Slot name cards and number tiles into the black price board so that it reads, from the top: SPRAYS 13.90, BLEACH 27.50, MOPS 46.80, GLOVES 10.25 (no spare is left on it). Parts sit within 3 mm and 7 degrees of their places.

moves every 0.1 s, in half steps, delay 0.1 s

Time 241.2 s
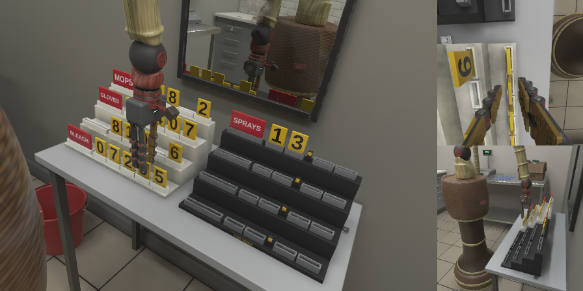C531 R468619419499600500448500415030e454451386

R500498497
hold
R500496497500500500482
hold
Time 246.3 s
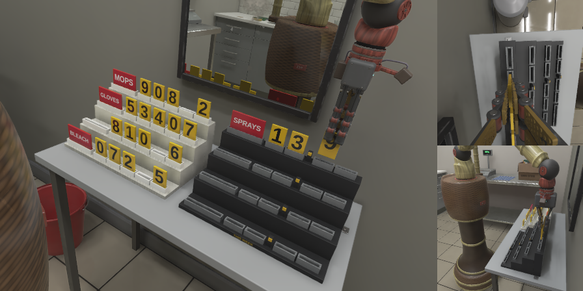C531 R581578406499600501448500415005e502456357

hold
R497502497
R496510496500498497500
R496516496
R497516497
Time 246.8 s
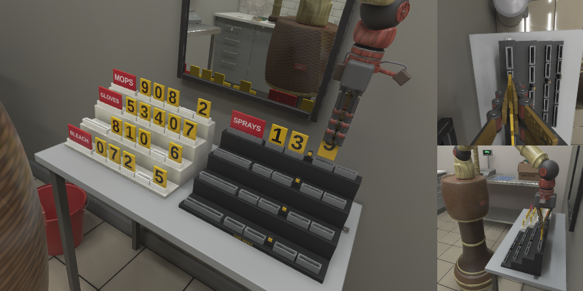C531 R581579405499600501449500414005e502457357

R499518499
R497518500
R496514499
R496510499
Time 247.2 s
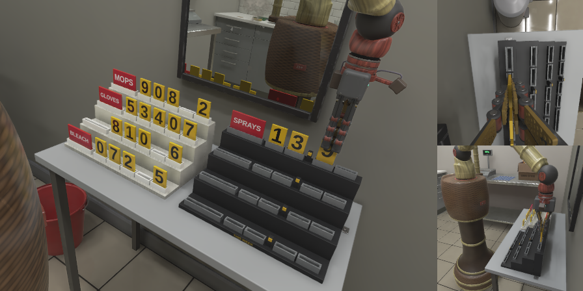C531 R581584405500600501449500414005e503459357

hold
hold
hold
hold
